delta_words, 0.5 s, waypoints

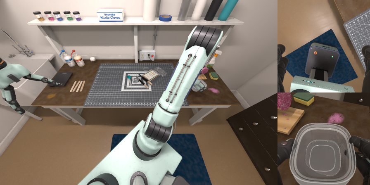R 552 628 586, 77 60 22, 26 1 -96, 105, tips 0 -67 176, 15 63 178, -15 58 178. L -520 388 281, 0 100 0, 45 0 89, 152, tips 0 92 177, 15 -91 178, -15 -91 178. Camera 1507, 0 79 61, 100 0 0

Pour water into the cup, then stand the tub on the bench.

R right 5 down 41 near 1 tipaway 0 close 14t500524499i500479500m500483499 L right 0 tipaway 0
